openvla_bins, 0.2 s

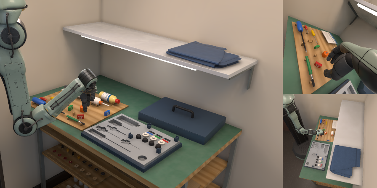R -293 64 1631, -8 86 50, -10 -51 86, 35, tips 20 29 148, 31 83 150, 8 83 150, -14 48 79. Base. Camera 1625, 6 -91 -40

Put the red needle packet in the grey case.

117 135 138 116 122 122 77 128 128 128 128 128 128 128 128 128 128 128 128 128 128 128
